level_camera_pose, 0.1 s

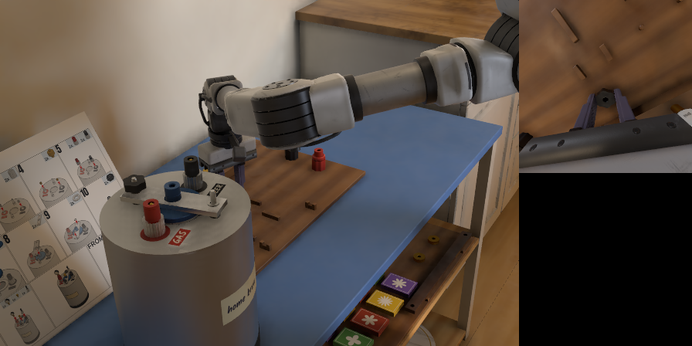R -95 750 1203, 1 100 0, -84 1 -55, 32. Base. Camera 776, -2 51 86, 100 5 0
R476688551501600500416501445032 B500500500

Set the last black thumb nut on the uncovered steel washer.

R476686551501600500416501445000
